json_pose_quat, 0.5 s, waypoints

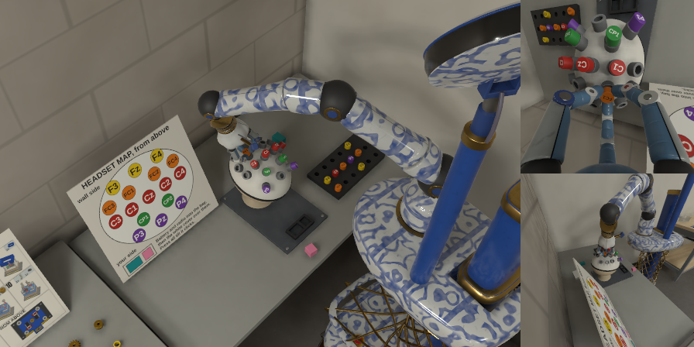R 520 264 992, -5 -35 -93, 36 87 -35, 14, tips 0 -15 146, 13 7 146, -13 8 146. Base. Camera -400 913 2331, 49 -37 -79, -61 -79 -1
{"arm": {"position": [0.520, 0.264, 0.992], "rotation": [0.006, 0.184, 0.966, -0.181], "gripper": 0.014, "thumb": [0.000, -0.015, 0.146], "index": [0.013, 0.007, 0.146], "middle": [-0.013, 0.008, 0.146]}, "base": [0.000, 0.000, 0.000]}

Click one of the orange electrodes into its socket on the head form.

{"arm": {"position": [0.519, 0.261, 0.982], "rotation": [0.007, 0.182, 0.967, -0.179], "gripper": 0.000, "thumb": [0.000, 0.003, 0.136], "index": [-0.010, -0.007, 0.129], "middle": [0.010, -0.006, 0.129]}}
